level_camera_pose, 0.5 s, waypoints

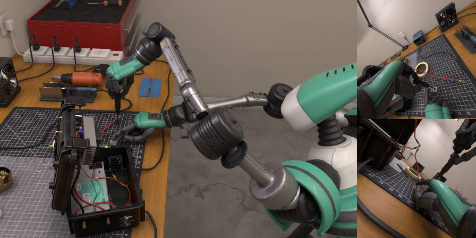R -126 692 868, -52 86 -3, -85 -52 -6, 0, tips 33 78 94, 29 110 121, 5 40 64, -10 37 59, -22 37 55. L -160 523 881, -11 99 -2, 96 11 26, 3, tips 16 -36 124, 17 -62 126, 7 -45 63, -10 -43 56, -22 -42 51. Camera 685, 2 56 83, 100 -3 0
R469673467448586497415448494000t500500500i500500500m500500500r500500500l500500500 L460631470489599498596511526003t500500500i500500500m500500500r500500500l500500500

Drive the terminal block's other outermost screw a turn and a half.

R469674467450586497414449494000t499500500i499492503 L460633470489599497596511526000t503481493i502520493m500501501l501500501
